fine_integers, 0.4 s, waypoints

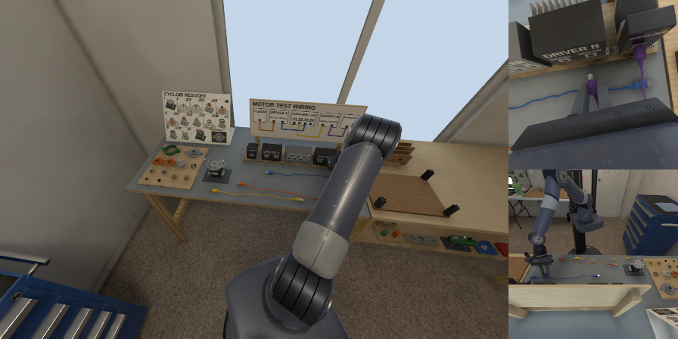R 487 -471 65, 43 -16 -89, -35 -94 0, 17. Base. Camera 15 125 762, 64 -22 -74, -33 -94 0
48689,-47134,6516,29237,-5304,7078,1676,0,0,0

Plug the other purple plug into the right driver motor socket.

50555,-48551,5348,28690,-6954,6906,0,3,-5,1
